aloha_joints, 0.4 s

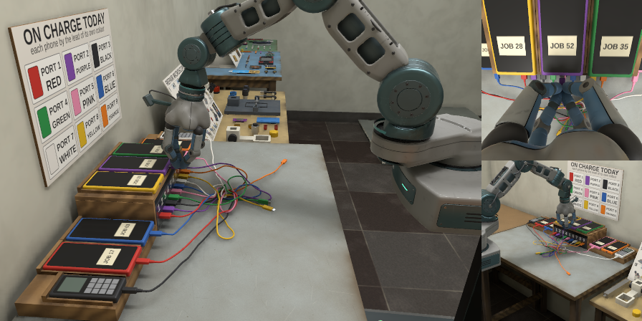R joints -31 45 38 89 -8 44 125, 678 8 119, 18 6 -98, -66 -73 -16, 2, tips 0 -12 159, 14 0 158, 0 9 157, -8 0 158. Torso joints 598. Base. Camera 433 862 530, 11 -90 -42, -99 -12 0
[-0.547, 0.783, 0.657, 1.545, -0.136, 0.773, 2.176, 0.01, 0.000, -0.012, 0.159, 0.014, 0.000, 0.158, 0.000, 0.009, 0.157, -0.008, 0.000, 0.158, 0.598, 0.000, 0.000, 0.000]

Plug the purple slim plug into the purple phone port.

[-0.539, 0.773, 0.669, 1.526, -0.138, 0.775, 2.180, 0.00, 0.000, 0.017, 0.140, -0.024, 0.000, 0.130, 0.000, -0.026, 0.129, 0.027, 0.000, 0.128, 0.597, 0.000, 0.000, 0.000]
